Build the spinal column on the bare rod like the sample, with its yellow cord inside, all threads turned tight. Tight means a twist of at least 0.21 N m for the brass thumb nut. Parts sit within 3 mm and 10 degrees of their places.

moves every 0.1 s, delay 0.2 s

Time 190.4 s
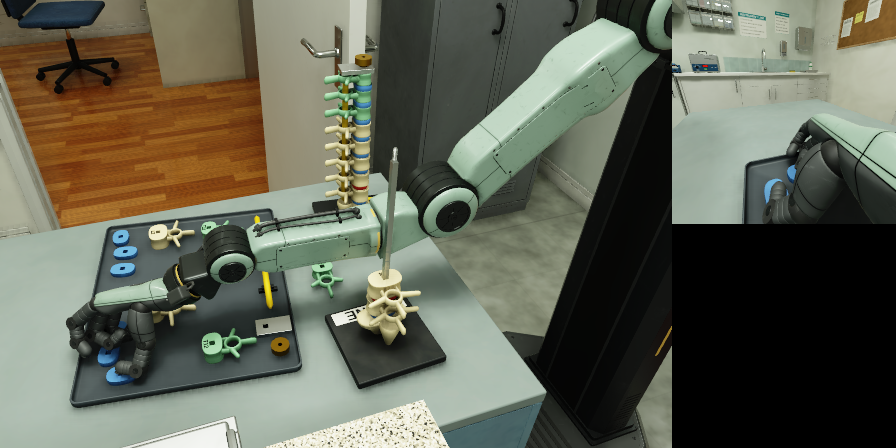C537 R418666380465579449408483536028t524524628i522590630m508553590r487549580e548621426

R510492504t496498501
R505488502502496499500t498499500
R503490501504491498500t501500500
R502494502505489497500
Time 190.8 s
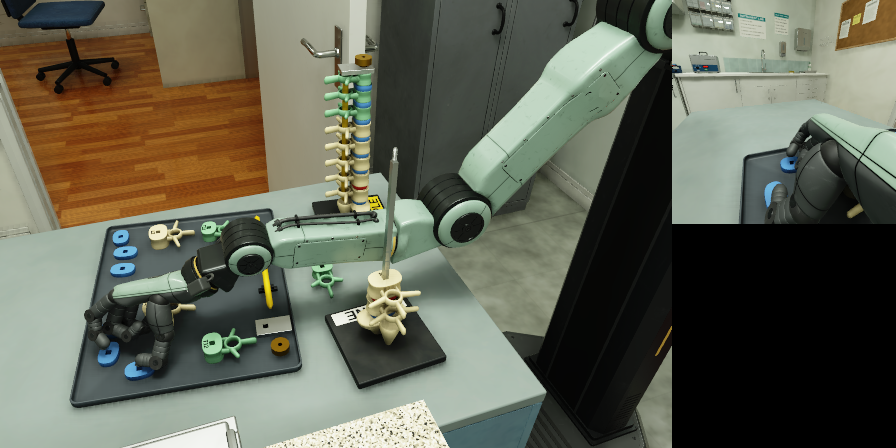C537 R424664382466579449408483536030t520522629i522590630m508553590r487549580e555628428

R502497502505488496500
R503498502505487496500
R503498501506487496500
R503499502506488496500
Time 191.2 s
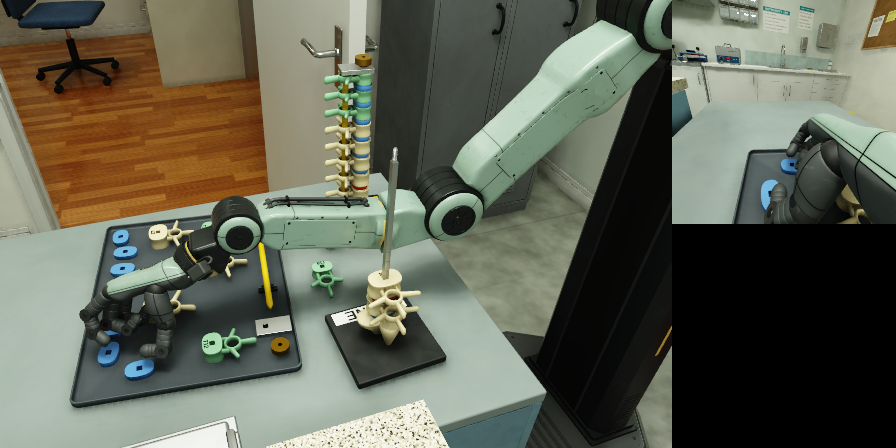C537 R426662383479584451403486518029t522522629i522590630m508553590r487549580e552626430

R502498501505488496500
R502499501506487496500
R502498501506487496500
R503499501506488496500
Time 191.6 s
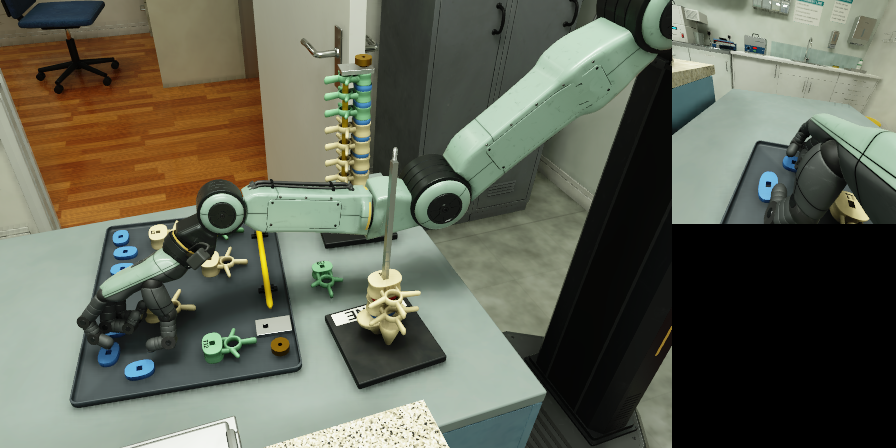C537 R428662384495590457400492495029t522522629i522590630m508553590r487549580e545619432

R503499501505488496500
R502498501505490497500
R501498501504492498500
R501499500502495498500
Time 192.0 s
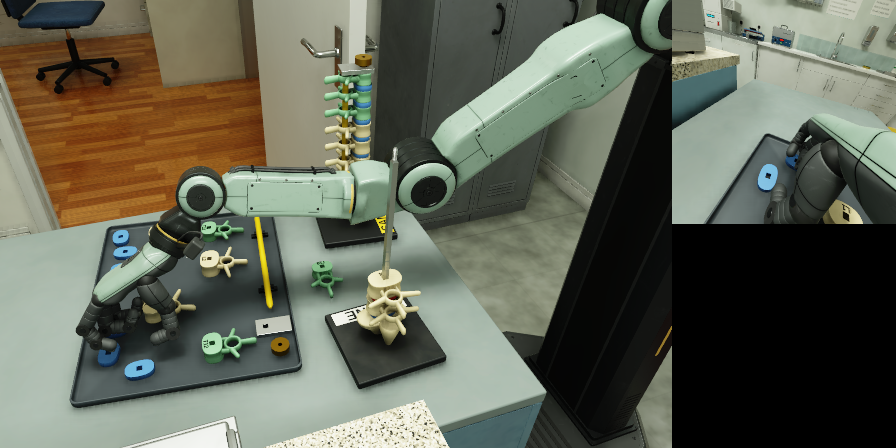C537 R429661384507593465403498477029t522522629i522590630m508553590r487549580e538612432

R501500500
hold
hold
R500500499
R501505492500499500500
